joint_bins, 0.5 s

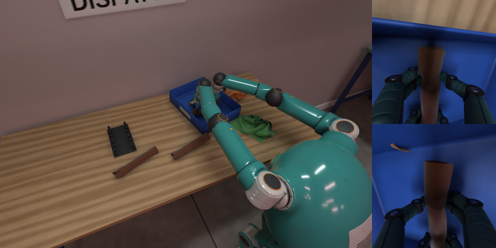R joints 111 22 -67 32 74 -80 -146, 726 -56 33, 27 -1 -96, -96 -1 -27, 22, tips 0 -18 144, 12 21 146, -12 22 148. L joints 117 19 -90 26 -82 73 33, 726 47 31, 25 0 -97, 97 1 25, 24, tips 0 19 144, 12 -20 146, -12 -23 146. Torso joints 411. Base. Camera -80 675 977, 57 -39 -72, -56 -83 1

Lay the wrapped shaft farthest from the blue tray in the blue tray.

128 128 128 128 128 128 128 15 128 128 128 128 128 128 128 128 128 128 129 128 130 128 128 129 44 128 132 130 128 125 129 128 125 130 128 128 128 128
